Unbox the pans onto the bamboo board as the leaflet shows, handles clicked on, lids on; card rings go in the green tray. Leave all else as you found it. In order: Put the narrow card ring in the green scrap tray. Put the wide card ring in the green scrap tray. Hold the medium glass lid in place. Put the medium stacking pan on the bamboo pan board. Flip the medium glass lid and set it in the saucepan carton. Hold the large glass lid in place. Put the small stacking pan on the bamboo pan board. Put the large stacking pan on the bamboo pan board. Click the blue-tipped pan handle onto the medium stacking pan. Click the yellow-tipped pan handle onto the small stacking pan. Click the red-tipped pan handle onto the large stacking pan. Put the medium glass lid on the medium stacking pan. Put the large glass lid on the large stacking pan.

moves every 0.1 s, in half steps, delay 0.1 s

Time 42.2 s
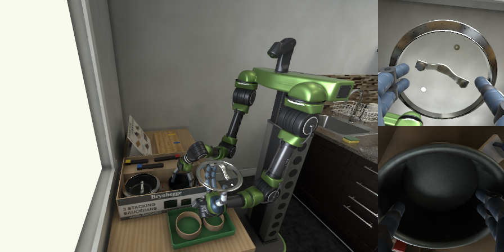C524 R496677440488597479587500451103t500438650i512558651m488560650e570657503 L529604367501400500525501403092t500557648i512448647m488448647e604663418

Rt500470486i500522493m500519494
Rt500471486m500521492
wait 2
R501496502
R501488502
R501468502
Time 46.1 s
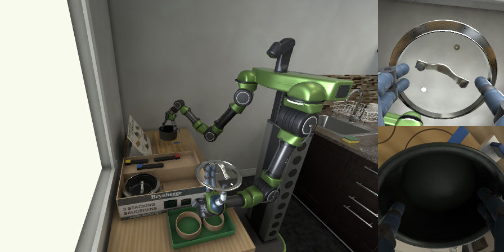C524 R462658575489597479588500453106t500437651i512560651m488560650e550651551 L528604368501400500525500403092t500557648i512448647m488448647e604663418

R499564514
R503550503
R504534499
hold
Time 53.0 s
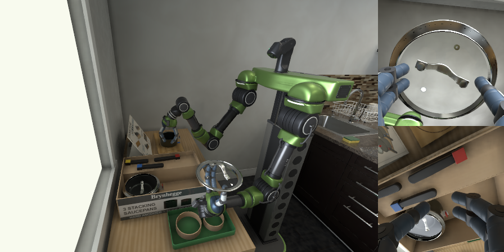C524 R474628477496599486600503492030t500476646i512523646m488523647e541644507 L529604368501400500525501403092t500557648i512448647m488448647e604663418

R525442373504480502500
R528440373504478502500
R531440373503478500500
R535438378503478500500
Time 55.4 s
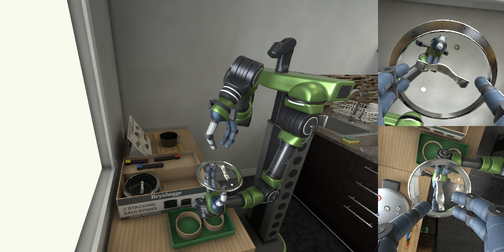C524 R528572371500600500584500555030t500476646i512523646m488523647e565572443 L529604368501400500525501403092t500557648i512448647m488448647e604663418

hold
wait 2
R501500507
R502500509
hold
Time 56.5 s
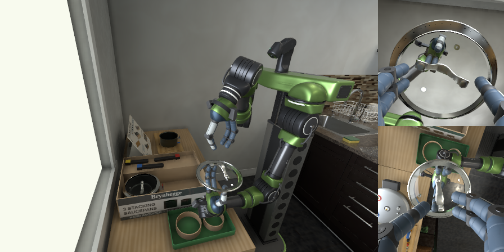C524 R528573371500600500584500555030t500476646i512523646m488523647e565574443 L529604367501400500525501403092t500557648i512448647m488448647e604663418

R508562482500496500500
R508568485
R505564490
R505548496
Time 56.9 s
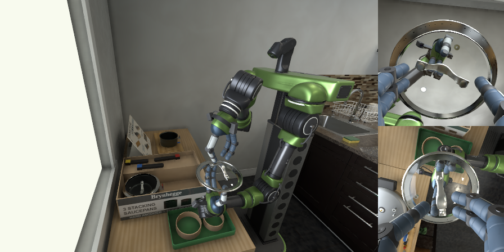C524 R529584368500600501583500556030t500476646i512523646m488523647e566580443 L529604367501400500525501403092t500557648i512448647m488448647e604663418

R503530500
R503514503
hold
hold
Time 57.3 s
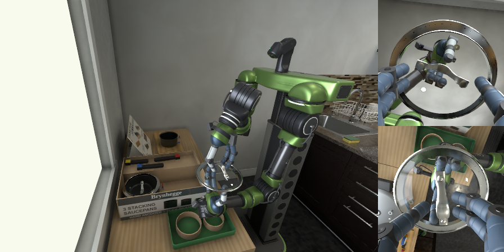C524 R529591367500600500583500556030t500476646i512523646m488523647e566585444 L529604367501400500525501403092t500557648i512448647m488448647e604663418

hold
Rt500504500i500496500m500496500
Rt500512500i500488500m500488500
Rm500488500
Rt500504499i500497499m500496499
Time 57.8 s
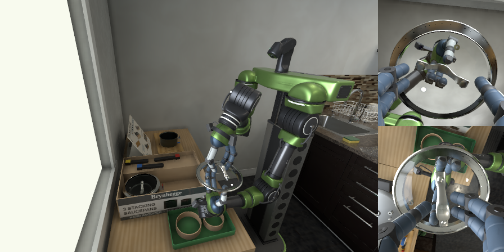C524 R529591367500600500583500556021t500481646i512519647m488519647e566585444 L529604367501400500525501403092t500557648i512448647m488448647e604663418

Rt500503500i500497500m500497500
Rt500505498i500496499m500496499
Rt500510496i500491497m500492497
Rt500514493i500488495m500489495
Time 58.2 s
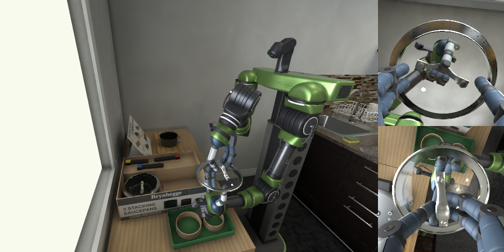C524 R529591367500600500583500556007t500488645i512513647m488512647e566585444 L529604367501400500525501403092t500557648i512448647m488448647e604663418

Rt500508497i500492497m500493497
Rt500504499i500494498m500495499
Rt500502500
Ri500494498
Rt500502500i500495499m500497499
Rt500501500i500497499m500498499
Rt500499500i500498499m500499500
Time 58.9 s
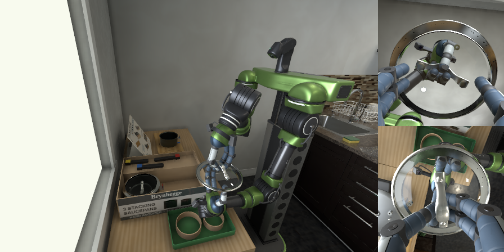C524 R529591367500600500583500556000t500492644i512510646m488509646e566586444 L529604367501400499525501403092t500557648i512448647m488448647e604663418

Rt500499500m500501500
R503494503t500498501i500499500
R503492503m500501500
Ri500499500
Rt500499500i500499499
Rt500499500
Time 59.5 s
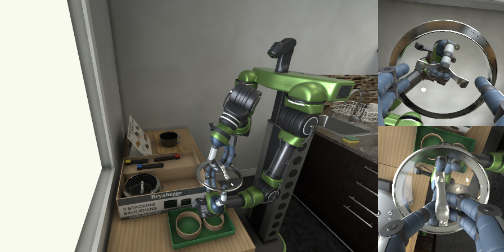C524 R529591367500600500583500556005t500490645i512512647m488511647e566585444 L529604367501400499525501403092t500557648i512448647m488448647e604663418

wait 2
Rt500501500 Lt500500497i500502499m500502499
Ri500497499m500498499 Lt500496497
Lt500494498
Lt500497500i500506500m500505500
R501492504i500498500 Lt500484500i500514500m500514500
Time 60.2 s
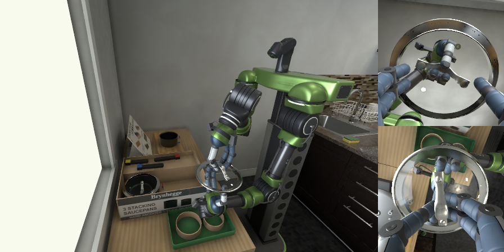C524 R529591367500600500583500556005t500489645i512512647m488511646e566585444 L529604367501400500525501403087t500554645i512450646m488450647e604663418

R501488504i500499500m500499500 Lt500496500i500502500m500503500
R498476507 L503500503t500501500i500495500m500496500
R491466511500502500500t500501500
R476456521498504501500 Lm500495500
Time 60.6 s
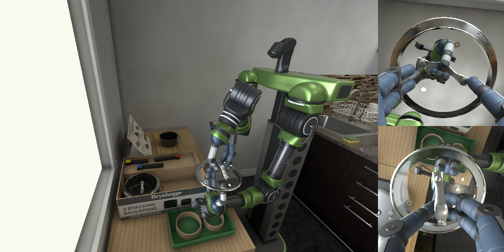C524 R529589367500600501583500556005t500489645i512512647m488511647e566584443 L529604367501400500525501403075t500548646i512455646m488455647e604663418

R459452532498508501500
R440460549500512500500t500501499
R424470562500516500500
R415488576500518500500
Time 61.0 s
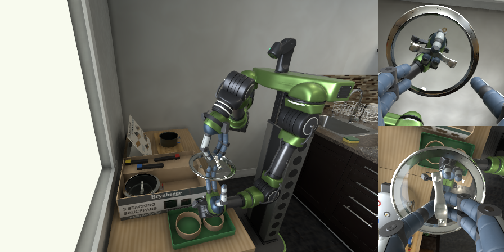C524 R522582371499600500585500553006t500489646i512512647m488511647e562580444 L529604367501400500525501403083t500551646i512451646m488451647e604663418

R416508583500522500500
R422528588500524500500m500499500
R432548590500526500500
R446564591500526500500
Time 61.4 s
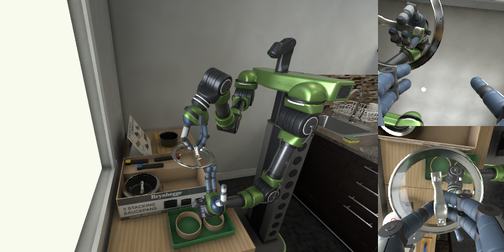C524 R506583385500600500591500541006t500489645i512512647m488511647e552585449 L529604368501400500525500403083t500551646i512451646m488451647e604663418

R459578588500526500500i500499499
R472590584501524502500
R484598582503524500500
R493602580502522499500
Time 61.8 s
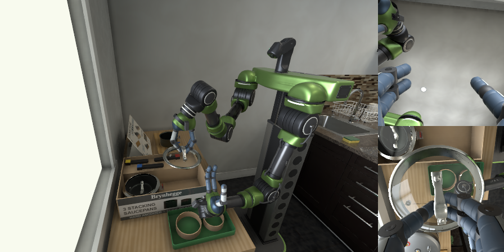C524 R497597401500600499597501526006t500488645i512512647m488511647e547603457 L529604367501400500525500403083t500551646i512451646m488451647e604663418

R496602578500522500500
R498604578500520500500i500499500
R501604578500520500500
R503604580502520499500m500498499
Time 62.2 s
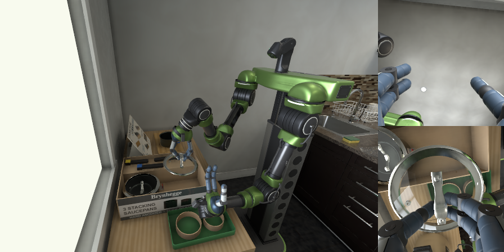C524 R496617415500600499599501512006t500488645i512512647m488511647e549622467 L529604367501400500525500403083t500551646i512451646m488451647e604663418

R503602580503520500500
R503600577503518500500
R500600571500516500500m500499499
R500600558500512500500
